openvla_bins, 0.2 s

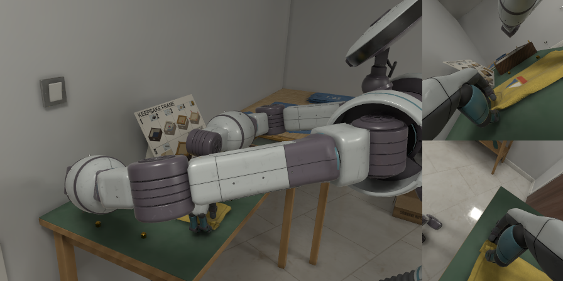R -6 249 1089, 20 70 69, -43 69 -58, 25, tips 21 35 154, 30 80 155, 6 81 155. L -265 193 1215, 20 69 69, -43 70 -57, 25, tips 21 -35 153, 30 -80 154, 6 -81 154. Base. Camera 637, 3 -94 -34

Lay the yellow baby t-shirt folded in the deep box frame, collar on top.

126 123 120 120 127 131 54 128 128 128 128 128 128 128 128 128 125 124 122 121 126 133 53 128 128 128 128 128 128 128 128 128 128 128 128
